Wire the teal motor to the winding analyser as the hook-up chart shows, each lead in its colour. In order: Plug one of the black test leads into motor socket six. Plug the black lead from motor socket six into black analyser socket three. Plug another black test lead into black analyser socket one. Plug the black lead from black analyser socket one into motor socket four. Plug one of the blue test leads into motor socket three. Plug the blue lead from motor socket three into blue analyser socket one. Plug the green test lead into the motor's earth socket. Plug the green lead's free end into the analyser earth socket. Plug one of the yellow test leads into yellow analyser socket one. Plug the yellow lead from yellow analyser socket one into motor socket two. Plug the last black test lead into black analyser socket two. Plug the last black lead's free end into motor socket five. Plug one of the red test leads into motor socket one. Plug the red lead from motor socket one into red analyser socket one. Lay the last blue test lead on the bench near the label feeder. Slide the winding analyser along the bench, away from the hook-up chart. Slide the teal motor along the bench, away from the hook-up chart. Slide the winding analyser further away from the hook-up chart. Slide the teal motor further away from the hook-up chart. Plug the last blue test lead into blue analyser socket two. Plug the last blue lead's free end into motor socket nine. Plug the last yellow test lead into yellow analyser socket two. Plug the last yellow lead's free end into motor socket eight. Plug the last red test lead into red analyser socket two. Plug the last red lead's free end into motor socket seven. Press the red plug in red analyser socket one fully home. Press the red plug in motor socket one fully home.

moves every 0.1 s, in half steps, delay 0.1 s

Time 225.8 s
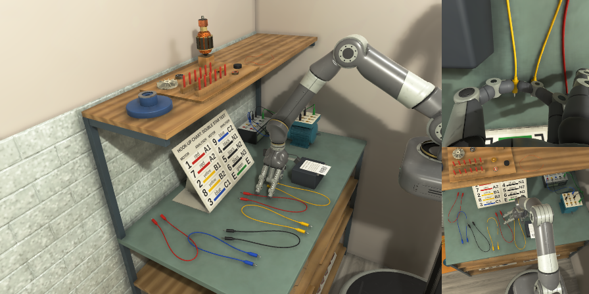C530 R549726562496600495445494417004t500485658i530619662m500513659r470616664e607579542

R500482503501504499500
R500454508501514499500t500505497i500498501m500492496r500502498
R499426525506532503500t500506497i500495503m500491495
R498414545512550508500i500495504m500490495r500501499
R496420564518560516500t500507496i500496503m500489494r500502498
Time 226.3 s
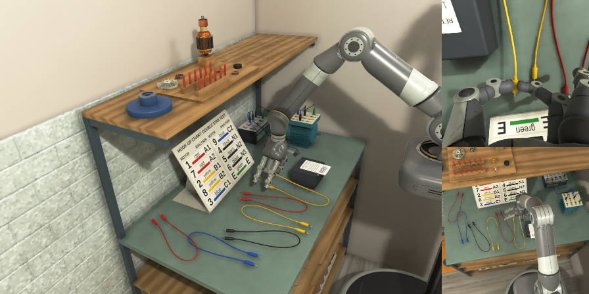C530 R548712568493600501427496432004t500485658i530613666m500513659r470613666e611569536

R493436575522564524500
R491448582521564529500t500508495i500497502m500487493r500503498
R487456583520562533500
R485462584517562539500t500509495i500497502m500486492r500504497
R482466584512562543500
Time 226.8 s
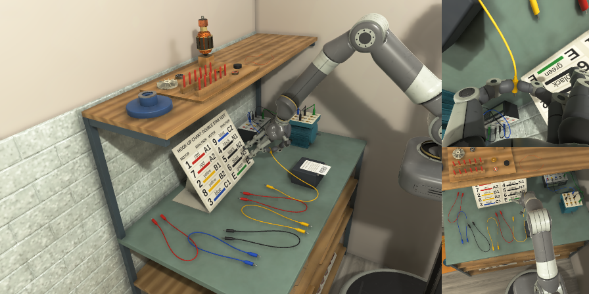C530 R545697591473592529404477484004t500485658i530610668m500513660r470615666e614561527

R478466585511562547500t500510494i500497502m500484491r500500499
R477468587508560550500
R475470585505558553500i500497502m500483490r500500499
R475470585502558555500
R472468585500556559500t500511493i500497502m500482488r500503498e507520546
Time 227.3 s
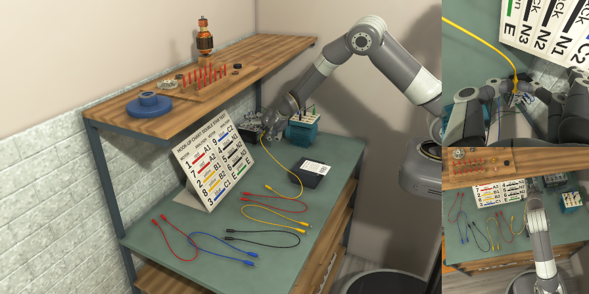C530 R539689612459575551426439530004t500485658i530607670m500513660r470609669e612563527

R471470584497554562500e509524557
R474472584496554564500t500512492i500497502m500480487e507528558
R474472581494552565500e505534558
R475472580493550566500t500513492i500497501m500479486r500500499
R475472580493548569500
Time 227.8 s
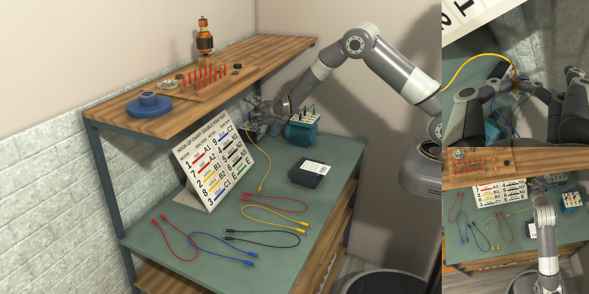C530 R530678638453549574504418557004t500485658i530603673m500513660r470611668e613572543

R480472581494546571500t500514491i500498501m500478485
R482474581496544572500i500498501m500477485r500502499
R485484579495540575500t500515491i500497501m500476484
R487498577495538575500
R491526576497534573500t500516490i500497501m500475483r500502498
